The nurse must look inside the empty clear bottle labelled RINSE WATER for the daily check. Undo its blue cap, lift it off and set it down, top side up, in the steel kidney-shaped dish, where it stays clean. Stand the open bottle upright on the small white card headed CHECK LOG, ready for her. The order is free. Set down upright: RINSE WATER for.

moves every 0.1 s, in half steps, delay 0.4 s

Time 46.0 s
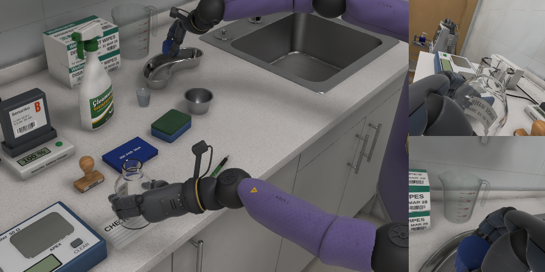C536 R484650558455589496491500600039t516513606i526567607m507567607e583603534 L474659419439547563572500570058t516493606i526419607m507419607e577629363

R506494497
hold
L504496496
L504496496
hold
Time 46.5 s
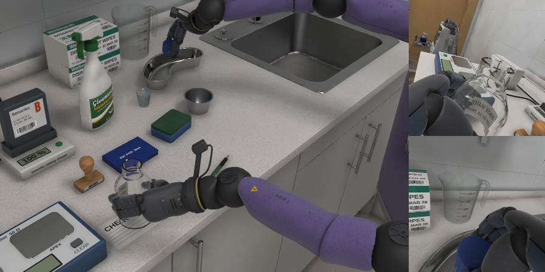C536 R484650558455589496490500600039t516513606i526567607m507567607e583602534 L474659419438547563572500570058t517493606i526419607m507419607e577629363

hold
R504494496
Re495506494 L503494497e497502503
Le494504500
R504496499e494512497 Le494508497
Re496514498 Le495510494
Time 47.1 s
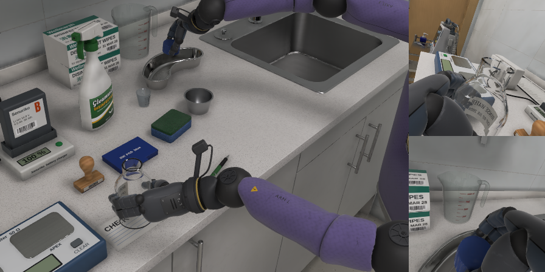C536 R484650558455589496490500600039t516513606i526567607m507567607e583602534 L474659419439547563572500570058t517493606i526419607m507419607e577629363

Re497516500 Le492514491
Re496518501 Le490516490
Re496520501 Le490516490
Re496522501 L504492499e489518491
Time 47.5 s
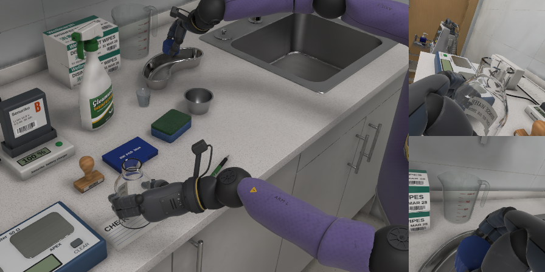C536 R484650558455589496490500600039t516513606i526567607m507567607e583604535 L474659419439547563572500570058t517493606i526419607m507419607e576631361

Re496524501 Le488520490
Re494524500 Le488522490
R503494497e494526500 Le488522490
Re494526500 Le486522491
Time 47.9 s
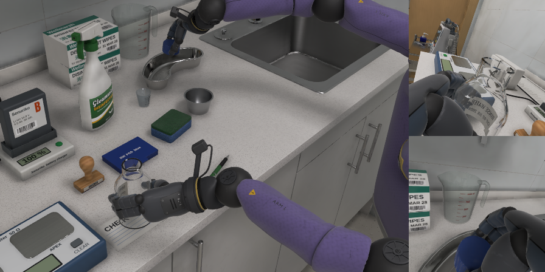C536 R484650558455589496490500600039t516513606i526567607m507567607e584608537 L474659419438547563572500570058t517493606i526419607m507419607e574635358

Re494528500 Le486524491
Re492528500 Le487524493
Re493526498 Le487522493
Re492526497 Le486522494
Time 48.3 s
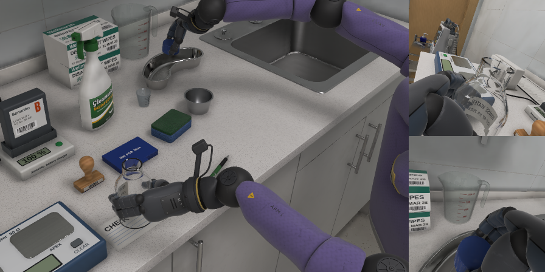C536 R484650558455589496490500600039t516513606i526567607m507567607e584613539 L474659419438547563572500570058t517493606i526419607m507419607e571640355

Re490530498 Le486524494
R503496497e489528497 Le487522495
Re490524495 L503496497e489520497
R503496497e490520495 Le490518498
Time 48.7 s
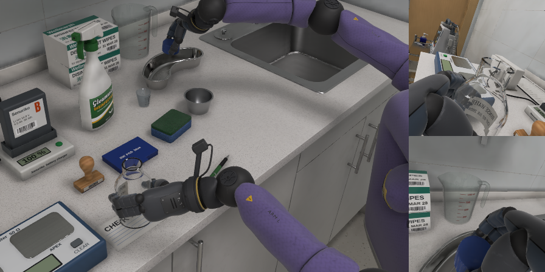C536 R484650558455589496490500600039t516513606i526567607m507567607e584618540 L474659419438547563572500570058t517493606i526419607m507419607e568645352

Re489520494 L503498497e492516500
R503498497e489518494 Le492514500
Re489514494
hold
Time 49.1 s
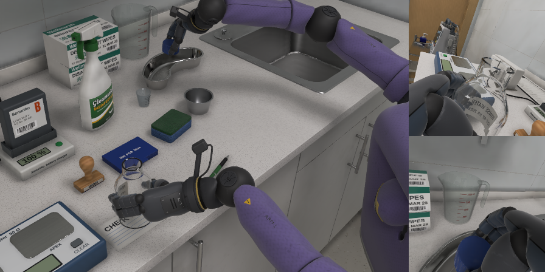C536 R484650558455589496490500600039t516513606i526567607m507567607e583623541 L474659419438547563572500570058t517493606i526419607m507419607e565649350

Re492508494 L504496499e497506503
hold
R503500497
R503498497
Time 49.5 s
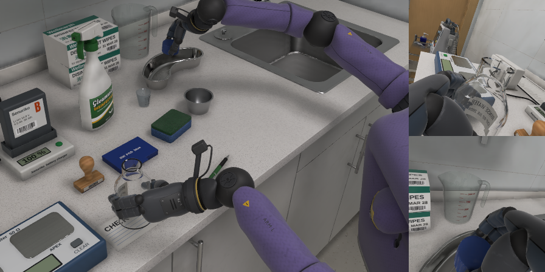C536 R484650558455589496490500600039t516513606i526567607m507567607e583625541 L474659419438547563572500570058t517493606i526419607m507419607e564651350

hold
hold
R489518503 L500502500
R474538511 L498508504
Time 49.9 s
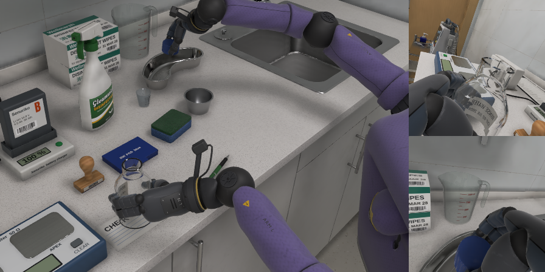C536 R484650558455589496490500600039t516513606i526567607m507567607e583626541 L474659419438547563572500570058t517493606i526419607m507419607e564652350

R464554515501500499500 L494514508
R464564515 L493516510
R473568512500500497500 L494518505
R483564508502500496500 L498518504
R494554503502500496500 L501516501
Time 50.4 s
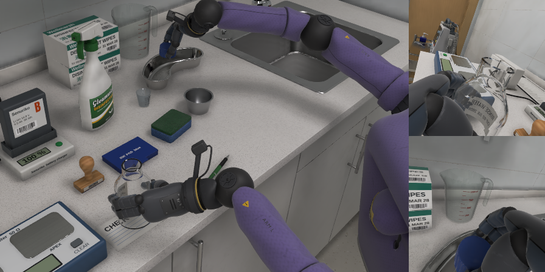C536 R480656560455589496490500600039t516513606i526567607m507567607e578630537 L473661420439547563572500570058t517493606i526419607m507419607e564653351

R501542499500500497500 L503514500
R503528497 L503508497
R504516496 L504506496
hold
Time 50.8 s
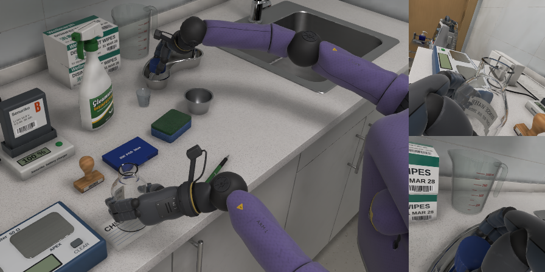C536 R474671563458591496490500600039t516513606i526567607m507567607e571638532 L472665422439547563572500570058t517493606i526419607m507419607e563655354

hold
hold
R504506499t501520496i500487497m500493499 Lt501465493i500528495m500515499
R504502499t500507499i500496499m500498499 Lt500488500i500510500m500505500
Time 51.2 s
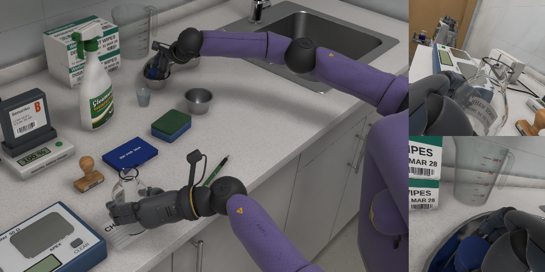C536 R473676563458591497490499600039t516513606i526567606m507567606e571640532 L472667422438547563572500570058t517493606i526419607m507419607e563657354

Rt500499500i500501500m500501500 L501502499t500501500i500499500m500499500
Rt500497500i500503500m500503500 L501502499t500503500i500497500m500497500
Rt500496500i500505500m500505500 Lt500504500i500495500m500495500
Rt501491499i500511500m500511500 Lt499512499i500493500m500490500
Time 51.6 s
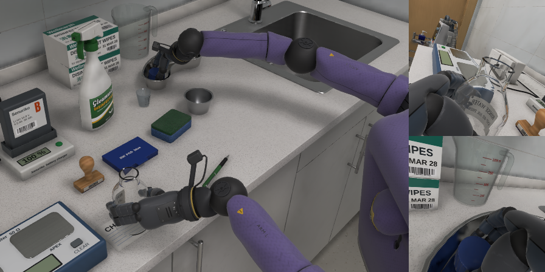C536 R473676563458591497490499600039t516512606i526567606m507567606e571640532 L472667422438547563572500570059t518494606i526419607m507419607e563657354

Rt501493500i500509501m500512501 Lt499513498i500496500m500493500
Rt501496500i500505500m500510500 Lt499508499m500498500
Rt500499500i500501500m500507500 Lt500502500m500501500
R506498497i500499500 L504496496t500502499i500497500m500497500
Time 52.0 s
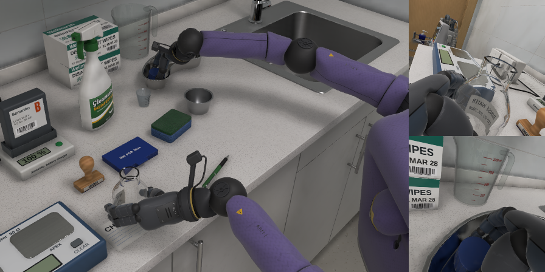C536 R473676562459591497490499600050t516507606i526572606m507572606e571640532 L472668422438547563572500570072t518501606i526413607m507413607e563657354

R507482496 L515496486
R509460495 L529496473
R517432492500500500500m500499500e503466494 L545494455e512498439
R526416487t500495500i500503500m500503500e511454500 L555488442
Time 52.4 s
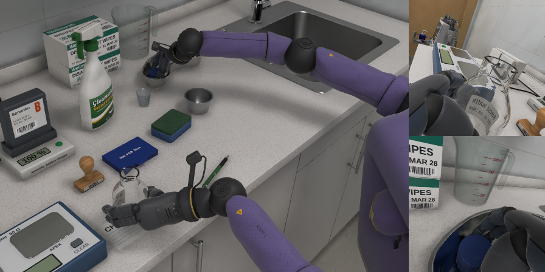C536 R473676563459591497490499600059t517504606i526579606m507579606e571640532 L472668422438547563572500570082t517509605i526411607m507411607e563657353

R534408484 L557476441
R536412483t500495500i500504500m500504500 L552466448
R533422485t500497500 L542458457
R527438488 L531460468
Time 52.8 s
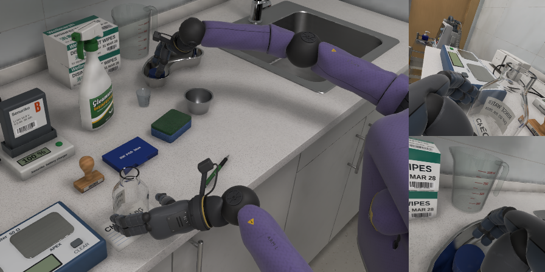C536 R476663561459591496490500600061t517503605i526579606m507579606e573633533 L480667413438547563571500570082t517511604i526408607m507408607e566656341

R517466492 L518474481
R507488496
hold
hold
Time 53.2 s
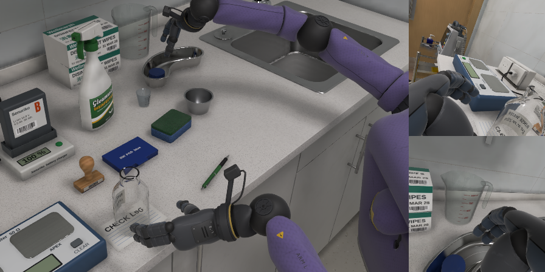C536 R483647559459591496490500600069t517498605i526583606m507583606e579625536 L489659404438547563572500570082t517511604i526408607m507408607e570654329

L503496500
hold
hold
L503498500
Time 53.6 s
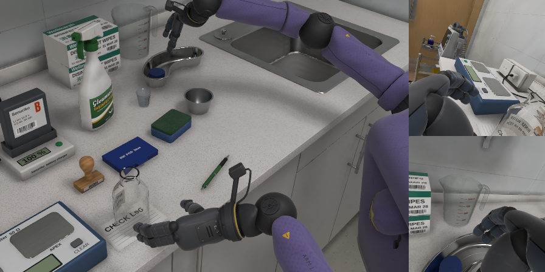C536 R483646558459591496490500600070t517497605i526583606m507583606e579625536 L490658403438547563572500570082t517511604i526408607m507408607e571653328

hold
hold
hold
hold
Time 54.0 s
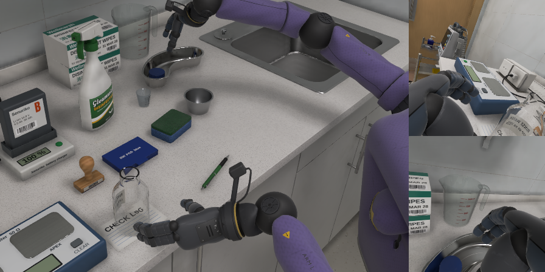C536 R483646558459591496490500600070t517497605i526583606m507583606e579625536 L490658403438547563572500570082t517511604i526408607m507408607e571653329

hold
hold
hold
hold
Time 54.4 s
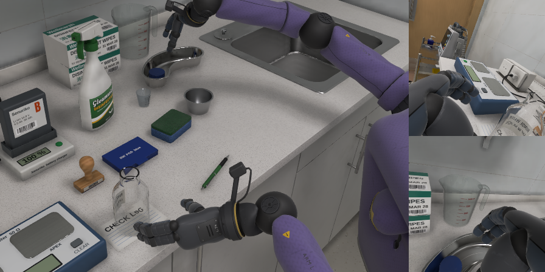C536 R483646558459591496490500600070t517497605i526583606m507583606e579625536 L490658403438547563572500570082t517511604i526408607m507408607e571653329

hold
hold
hold
hold
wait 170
done
